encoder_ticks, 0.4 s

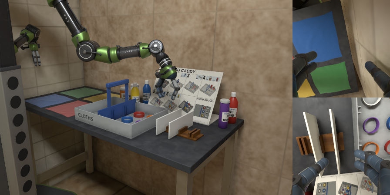R joints 78 22 77 -22 -65 -145, 163 -797 175, 0 1 -100, 35 94 1, 49, tips 0 -33 145, 12 33 147, -12 32 147. L joints -3 -7 127 -32 -91 -132, 443 254 256, 6 -1 -100, 61 79 2, 92, tips 0 55 145, 12 -54 146, -12 -54 146. Torso joints 816. Base. Camera -982 -1086 489, 91 32 -26, 33 -94 0
2940,2301,2920,1803,1304,398,49,0,-33,145,12,33,147,-12,32,147,2010,1964,3491,1688,1013,549,92,0,55,145,12,-54,146,-12,-54,146,816,0,0,2048

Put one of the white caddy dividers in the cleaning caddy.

2947,2332,2856,1801,1340,405,49,0,-33,145,12,33,147,-12,32,147,2047,1968,3527,1737,999,416,92,0,56,145,12,-54,146,-12,-54,146,816,0,0,2048
